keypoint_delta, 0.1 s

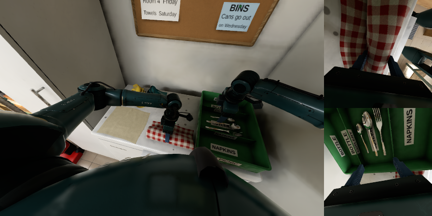R 285 424 343, 8 98 20, -29 21 -93, 83. L 36 541 280, -6 97 -22, -28 -23 -93, 57. Base. Camera 581, 0 75 66, 100 0 0

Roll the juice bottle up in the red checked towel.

R500500500500500500500500500 L504502512498490495487495458 B500500500
